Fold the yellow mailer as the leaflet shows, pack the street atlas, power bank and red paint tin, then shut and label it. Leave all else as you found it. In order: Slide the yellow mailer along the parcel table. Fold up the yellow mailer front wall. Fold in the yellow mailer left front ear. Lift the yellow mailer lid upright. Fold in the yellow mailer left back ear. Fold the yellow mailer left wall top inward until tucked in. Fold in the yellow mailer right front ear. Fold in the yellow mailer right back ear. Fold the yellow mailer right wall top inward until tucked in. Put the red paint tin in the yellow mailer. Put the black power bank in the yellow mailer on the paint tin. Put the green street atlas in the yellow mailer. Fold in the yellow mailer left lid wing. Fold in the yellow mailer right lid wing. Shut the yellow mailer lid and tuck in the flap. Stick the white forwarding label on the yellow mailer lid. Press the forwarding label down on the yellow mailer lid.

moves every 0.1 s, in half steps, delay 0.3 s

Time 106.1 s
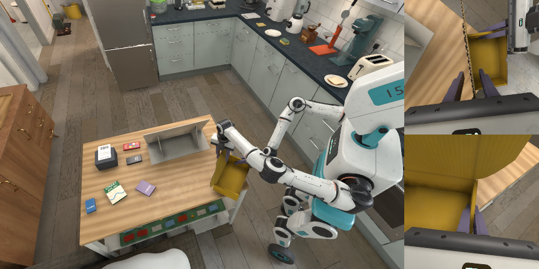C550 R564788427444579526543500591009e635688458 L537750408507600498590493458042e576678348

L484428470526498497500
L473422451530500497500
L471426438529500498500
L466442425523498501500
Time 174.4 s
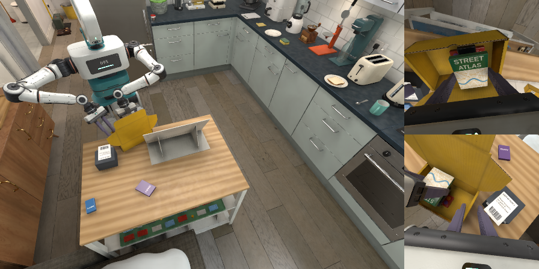C550 R356762460548585477457499410034e257676455 L388776483528591469575499566089e432696540

R498468482500444503500
R498468482500446503500
R499468484500446503500
R500466483499444502500
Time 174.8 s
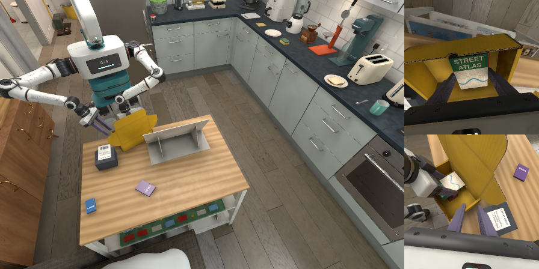C550 R356754456552585497497499400034e250673459 L387785482528591468576500566089e431700540

R504462476500444500500
R512458469502446501500
R529454459500456503500
R551452448499474502500
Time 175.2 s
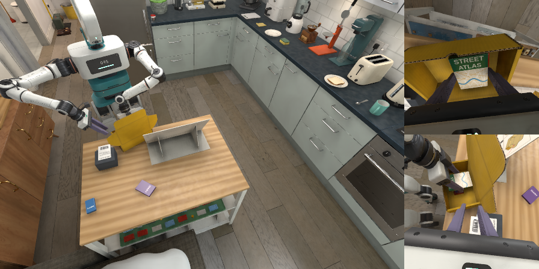C550 R356747451547586518537499407034e253674457 L388785482528591468575500566089e431700540

R551462455498488499500e578484489 L500500500
R526482477
hold
hold
